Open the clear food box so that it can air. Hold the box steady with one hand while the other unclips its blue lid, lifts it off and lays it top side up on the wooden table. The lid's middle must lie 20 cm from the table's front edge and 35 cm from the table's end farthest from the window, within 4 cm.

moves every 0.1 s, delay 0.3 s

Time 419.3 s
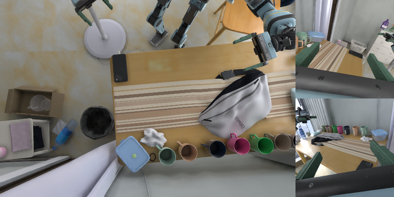C582 R450709374568508427428492431110e459751454 L595701326406507468467493594110e644739408

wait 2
L499500498
L497499495499500501500
L495498492498500502500
L494497489498499502500e501500492
L492496485498499503500e503498491
L490496483497499503500e502499488
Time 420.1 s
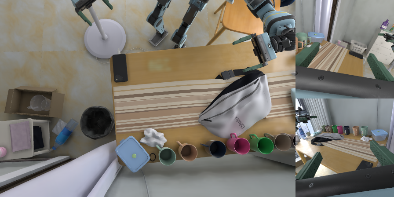C582 R450709374568508427428492431110e459751454 L594700324405506468467494594110e643739407

L488495480496498503500e501500485
L486495477496498504500e501500483
L484494475495498504500e501500481
L482495473495497504500e501499479
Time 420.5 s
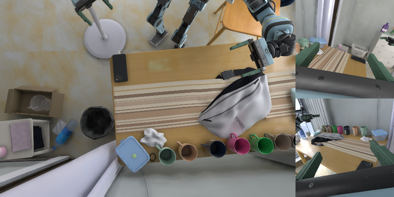C582 R450709374568508427428492431110e459751454 L590699317406501466466496594110e644739402

L480495471495496504500e500498478
L478495470495496503500e500497476
L476495469494495502500e500495474
L475497468494494502500e500494473
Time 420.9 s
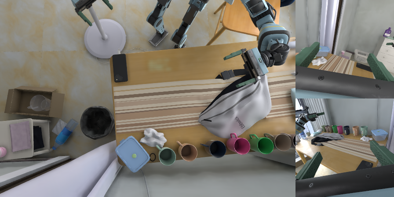C582 R450709374568508427428492431110e459752454 L583696306407492463463501593110e645739393

L473497469494494502500e500493473
L472498469494494502500e498492472
L472499469495493502500e497492472
L472500470496493502500e496492472
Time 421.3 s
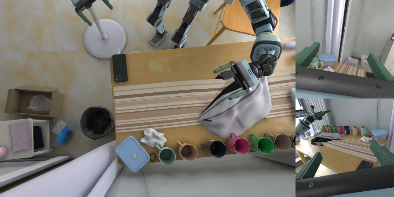C582 R450709374568508427428492431110e459751454 L572695292410486458457507590110e645737382

L473501473498493503500e493493473
L473501475500494505500e490495475
L472501477503495508500e486498476
L471501478507496512500e482500476
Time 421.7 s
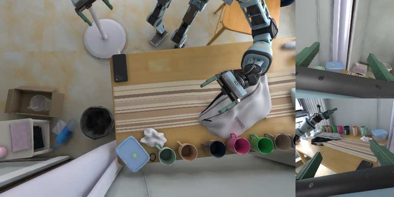C582 R450709374568508427428492431110e459752454 L560694279415479451448512585110e643734369

L469500479511498516500e478502477
L467500481515500518500e474504477
L464500483518502519500
L460501485520503520500
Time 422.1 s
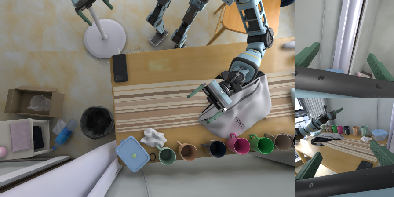C582 R450709374568508427428492431110e459751454 L547694269422471444442498581110e637733358

L458502486521504519500
L456504487522504518500e466499479
L454506488523503516500e465497479
L451509490523503514500e466493478
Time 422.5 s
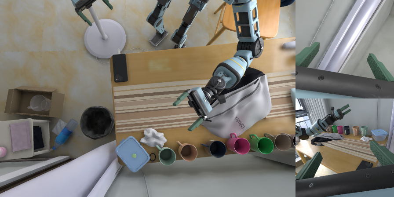C582 R450709374568508427428492431110e459752454 L531695261430466438450461578110e625734348

L451510492523503512500e467488478
L452510495523502510500e468485479
L453511497522501507500e469483479
L454513499521501505500e470481480
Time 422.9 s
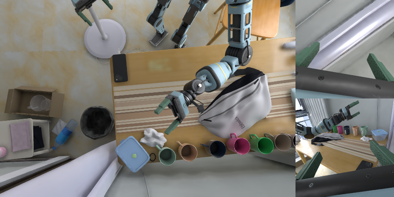C582 R450709374568508427428492431110e459752454 L511698256434472431466429561110e610733339

L458511501519500503500e472479482
L462510502517499501500e473477483
L467510502516498499500e475476485
L472508502515497498500e476474486
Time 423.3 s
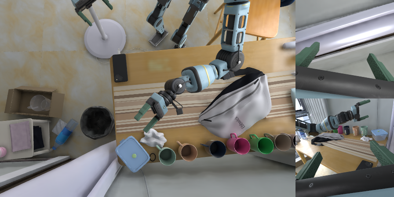C582 R450709374568508427428492431110e459752454 L491703254435488425475410536110e596727330

L476507502513496497500e478474488
L482507500511495496500e480474489
L486505499509494496500e481474491
L490503498508493496500e482474492
